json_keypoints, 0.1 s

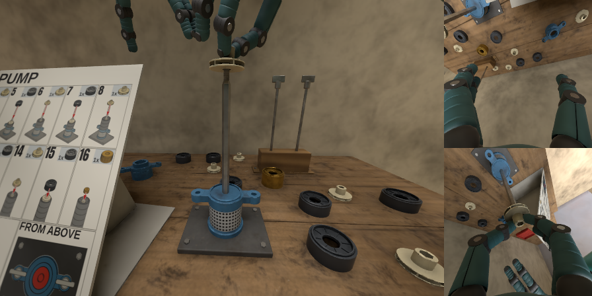R 401 8 284, 6 53 -84, -84 48 25, 18, tips 0 -11 144, 12 15 146, -12 33 147. L 497 137 333, 35 -15 -93, 38 93 -1, 126, tips 0 75 145, 12 -74 147, -12 -74 147. Base. Head 3 17. Camera 184 5 214, 96 5 -29, 5 -100 0
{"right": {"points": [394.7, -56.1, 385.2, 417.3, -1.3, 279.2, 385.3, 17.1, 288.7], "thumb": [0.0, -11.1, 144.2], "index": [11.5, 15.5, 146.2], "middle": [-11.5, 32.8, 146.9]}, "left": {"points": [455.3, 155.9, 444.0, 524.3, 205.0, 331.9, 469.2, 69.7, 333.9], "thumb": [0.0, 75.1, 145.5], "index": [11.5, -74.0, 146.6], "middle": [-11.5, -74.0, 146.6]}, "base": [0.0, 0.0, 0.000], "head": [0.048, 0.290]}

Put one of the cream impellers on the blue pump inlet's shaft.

{"right": {"points": [395.5, -56.2, 372.2, 410.9, 2.3, 267.9, 391.5, 13.5, 273.9], "thumb": [0.0, -4.9, 141.2], "index": [10.5, 5.5, 142.7], "middle": [-11.5, 32.5, 146.9]}, "left": {"points": [455.3, 155.7, 444.0, 524.3, 204.9, 332.0, 469.2, 69.6, 333.9]}, "head": [0.050, 0.290]}
